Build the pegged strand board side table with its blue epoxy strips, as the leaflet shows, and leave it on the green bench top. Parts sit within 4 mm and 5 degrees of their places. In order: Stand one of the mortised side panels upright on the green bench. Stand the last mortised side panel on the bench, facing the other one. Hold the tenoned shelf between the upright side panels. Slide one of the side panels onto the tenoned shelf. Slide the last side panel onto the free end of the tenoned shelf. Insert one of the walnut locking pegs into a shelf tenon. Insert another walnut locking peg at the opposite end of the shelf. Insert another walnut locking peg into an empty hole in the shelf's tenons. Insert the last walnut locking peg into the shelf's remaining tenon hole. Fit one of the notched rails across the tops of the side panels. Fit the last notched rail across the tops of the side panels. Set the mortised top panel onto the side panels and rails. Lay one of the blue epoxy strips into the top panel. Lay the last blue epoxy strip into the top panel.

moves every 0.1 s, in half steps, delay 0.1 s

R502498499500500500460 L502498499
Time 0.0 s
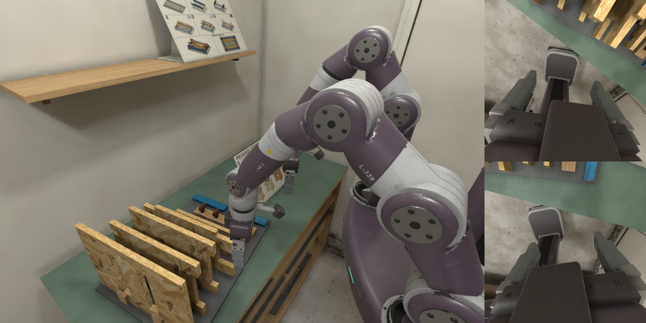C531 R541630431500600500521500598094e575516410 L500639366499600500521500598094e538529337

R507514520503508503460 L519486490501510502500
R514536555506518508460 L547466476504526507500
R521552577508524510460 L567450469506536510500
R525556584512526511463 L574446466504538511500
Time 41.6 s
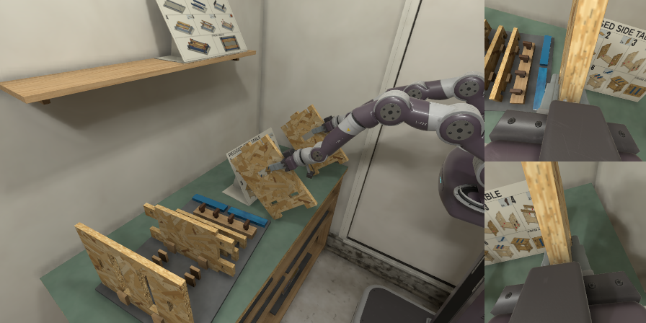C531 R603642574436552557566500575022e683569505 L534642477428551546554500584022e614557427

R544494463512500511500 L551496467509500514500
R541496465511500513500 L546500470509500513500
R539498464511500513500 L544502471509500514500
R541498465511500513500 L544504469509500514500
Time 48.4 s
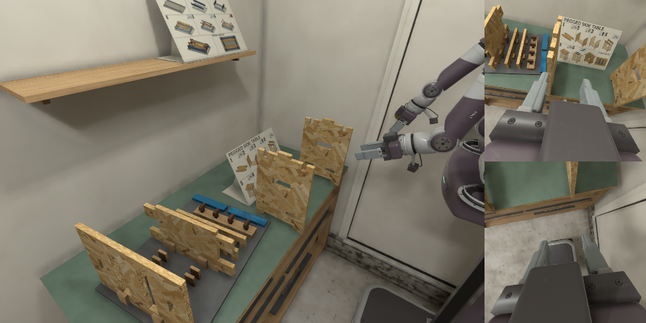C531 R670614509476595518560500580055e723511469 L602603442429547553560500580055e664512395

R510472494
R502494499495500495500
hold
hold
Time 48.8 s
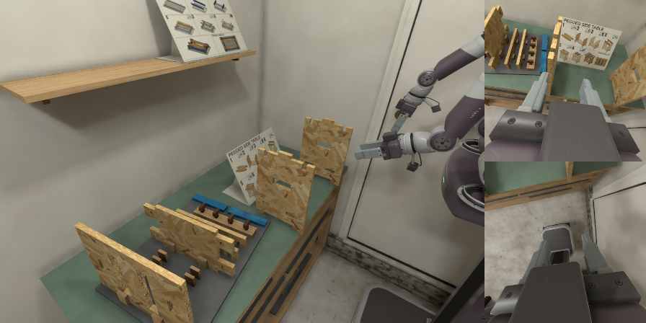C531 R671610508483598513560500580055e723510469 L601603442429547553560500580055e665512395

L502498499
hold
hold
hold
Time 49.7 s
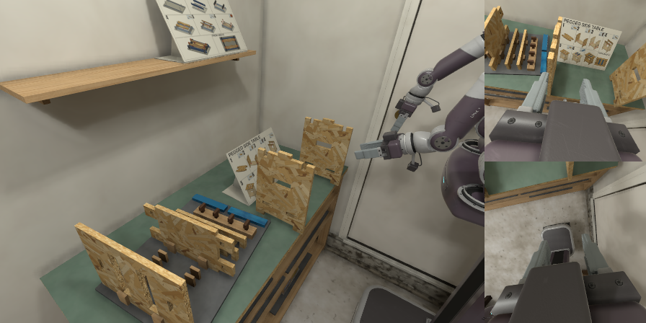C531 R670610508483598512560500580055e720510468 L600602441429547553560500580055e662512393

B512525500
B515531500
B517535500
B519540500
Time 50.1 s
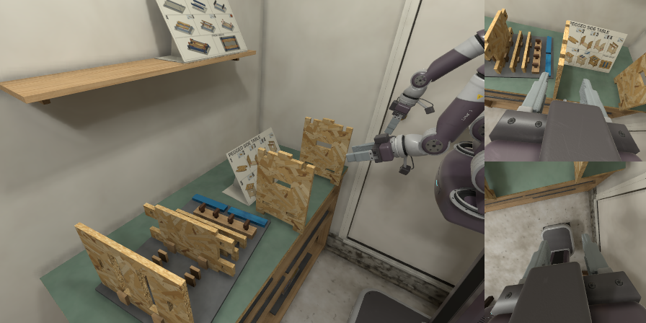C531 R658610501483598513560500580055e707510461 L589603435429547553560500580055e649512387

B521544500
B523548500
B525552500
B527556499
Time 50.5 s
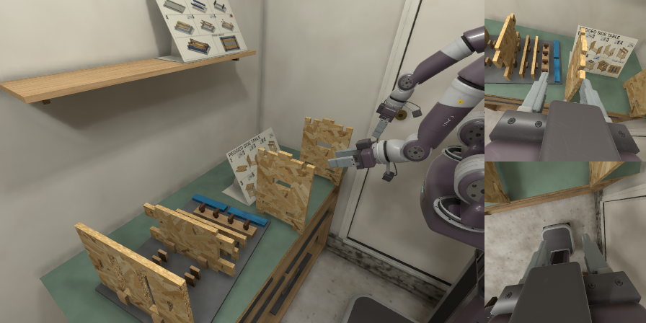C531 R639610492483598512560500580055e687510451 L569603425429547553560500580055e629512376

B528559499
B530562500
B531564500
B532566500
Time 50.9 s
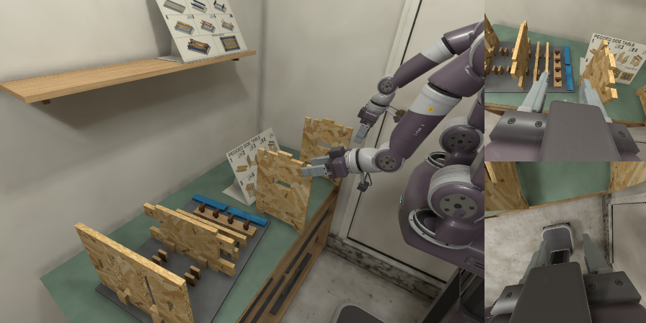C531 R617610480483598513560500580055e668510441 L547603414429547553560500580055e611512367

B532567500
B532567500
B532567500
B532567500
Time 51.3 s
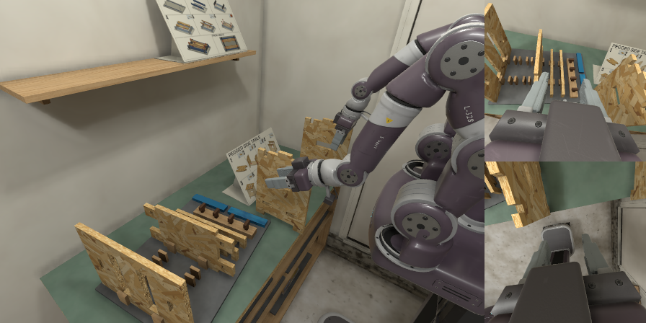C531 R585610464484598513560500580055e633510423 L515603398429547553560500580055e575512349

B532566500
B532565499
B531564499
B529560500
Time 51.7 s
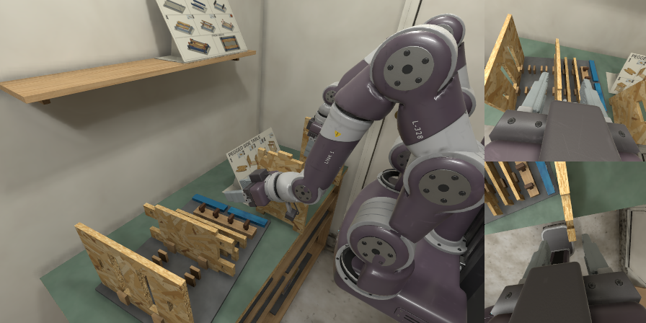C531 R560610451484598513561500580055e612510412 L491603385429547553560500580055e554512338

B528558500
B526554500
B524551500
B522547500
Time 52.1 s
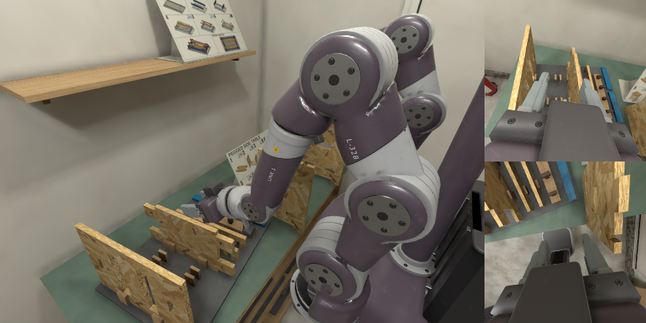C531 R532610437484598513561500580055e582510397 L463603371430547553560500580055e524512322

B520543500
B519538500
B516533500
B513528500
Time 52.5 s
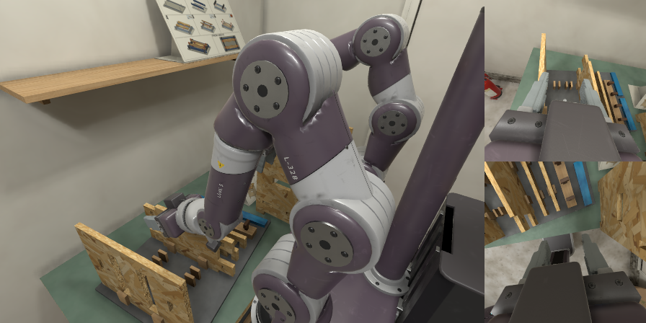C531 R515610428484598513561500580055e566510388 L446603362430547553560500580055e508512314

B511524500
B509517500
B506511500
B503506500
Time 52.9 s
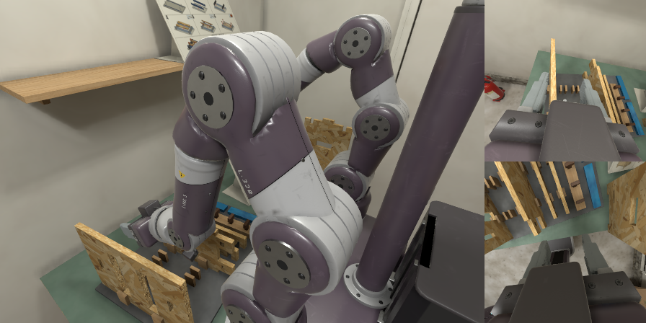C531 R506610423484598513561500580055e558510384 L436603357430547553560500580055e500512310

hold
L506498501
hold
hold
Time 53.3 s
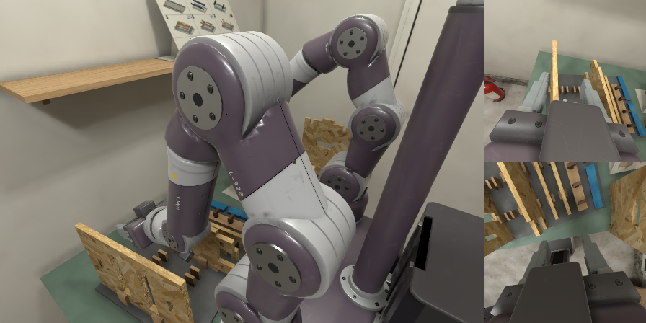C531 R506610423484598513561500580055e557510384 L436603357429547553560500580055e499512310

hold
R497504495e506514493 Le517510488
R486526472499496498500e487514501
R474550444499490498500
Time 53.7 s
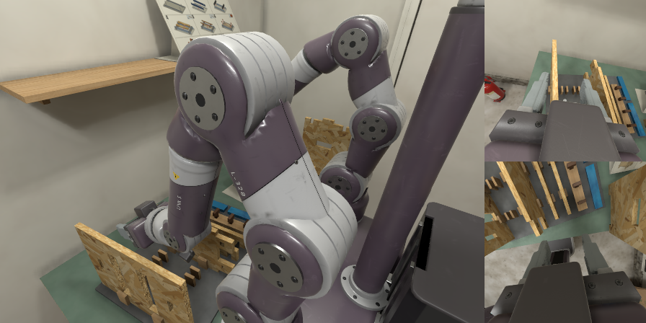C531 R505612422484598513560500580055e557512384 L436603357430547553560500580055e501514308

R467560432499488498500
R465566430497488497500
R465564432497490497500
R467564432497490497500
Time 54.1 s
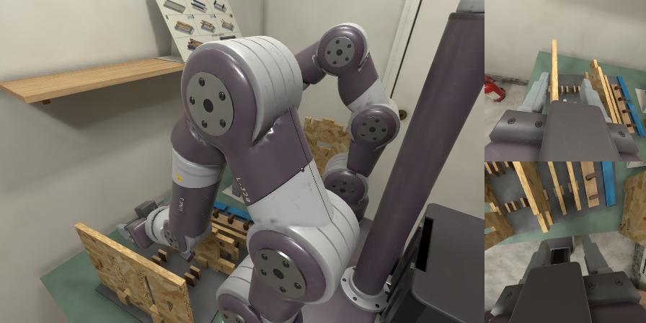C531 R498624409486598510554499584055e545515386 L436603357429547553560500580055e501513309

R467564430497488497500
R469560433497488497500
R482538457
hold
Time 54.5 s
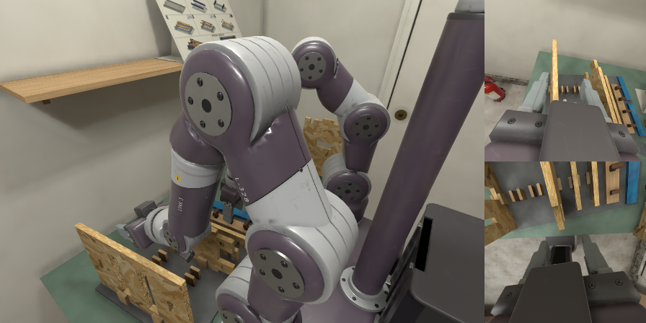C531 R492636396488599508548499588055e534521384 L436603357429547553560500580055e501513309

hold
hold
hold
R500500500
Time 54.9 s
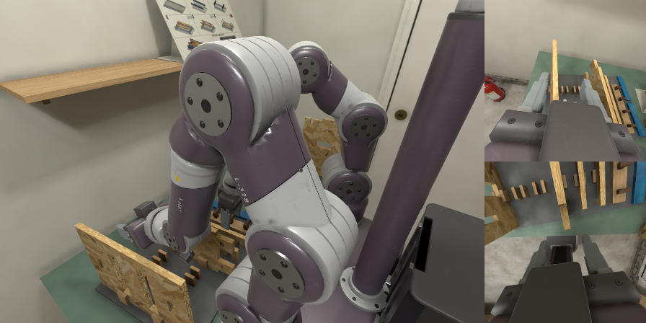C531 R491638394488599507547499588055e532522384 L436603357429547553560500580055e501513309

R498500501
hold
hold
hold
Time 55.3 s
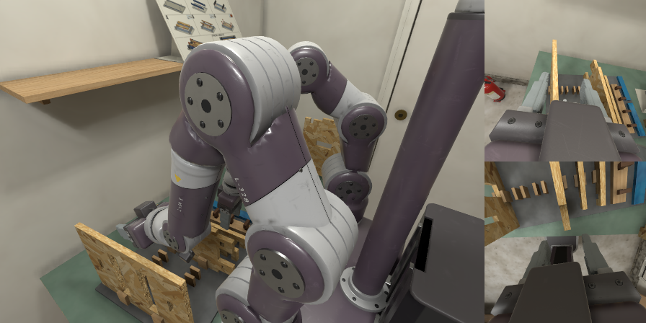C531 R491638394488599507547499588055e532522384 L436603357429547553560500580055e501513309

R469516519499498498500e474524512 Le515510489
R433532538497498495500
R417540548495500495500
R415538547497500495500
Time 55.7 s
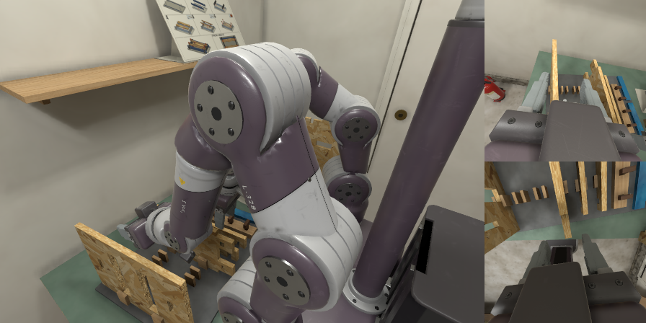C531 R484642398490599506546500589055e526527387 L437603357429547553560500580055e503515307

R417540548497500495500
R421538547497500497500
R431544541499498498500
R445552532
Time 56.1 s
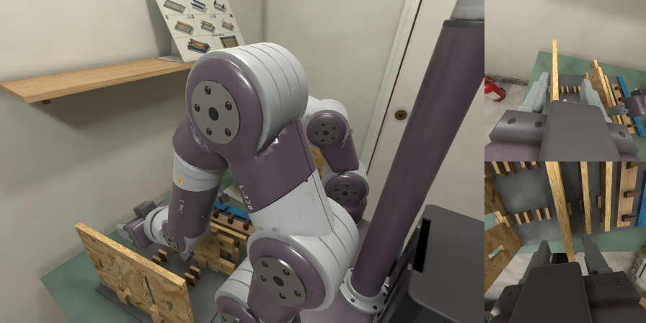C531 R464651410495600502546501589055e508543396 L436603357429547553560500580055e503514307

R466564521500500500500
R484574508
R496580501
R502576499
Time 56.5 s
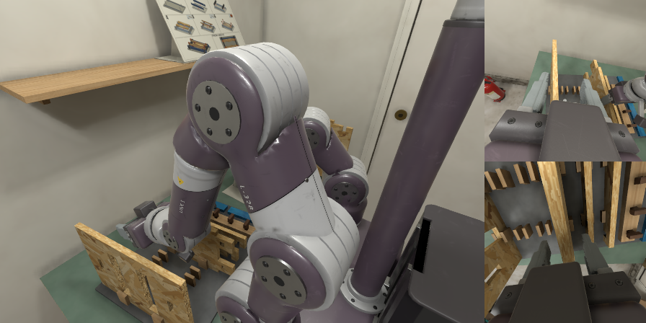C531 R457666413496600502546500589055e500556399 L436603357429547553560500580055e503514307

R502564499
R502550499
R502528499
hold
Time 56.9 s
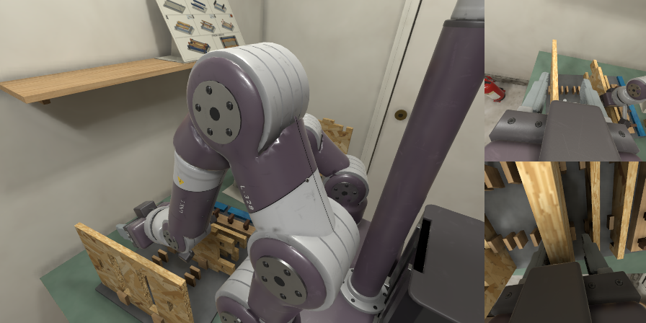C531 R457678413496600502546500589055e497564400 L436603357429547553560500580055e503514307

hold
R502500500
hold
R502500500500500500460
R502500500500500500460
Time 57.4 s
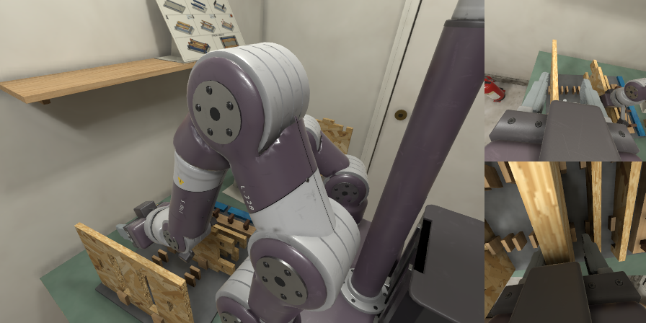C531 R457679413495600502546500589055e497564400 L436603357429547553560500580055e503514307

R502500500500500500460
R502500500500500500490
R502500500500500500490
R502500500500500500490
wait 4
R502476500
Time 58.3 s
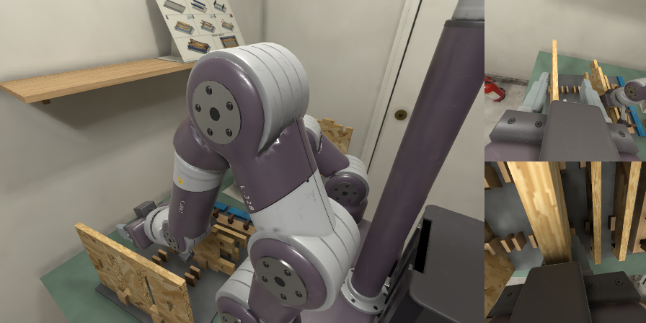C531 R457679413496600502546500589022e497565400 L436603357429547553560500580055e503514307

R500448500
R496418501
R502398499501498504500
R516398500501494504500
